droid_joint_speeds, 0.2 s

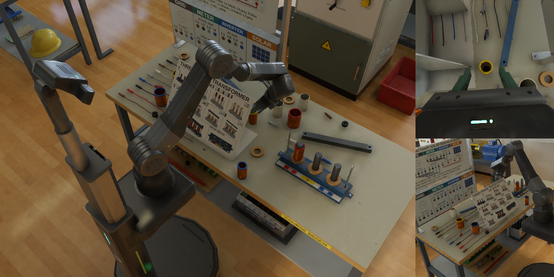R joints 15 52 65 33 76 62, 616 -84 123, -2 55 -84, 100 3 0, 64. Torso joints 528. Base. Camera -407 -827 1437, 44 46 -77, 68 -73 -5

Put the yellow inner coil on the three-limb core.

[-0.09, 0.11, 0.08, 0.05, -0.20, -0.04, 0.42, 0.000, 0.000, 0.000, 0.00]
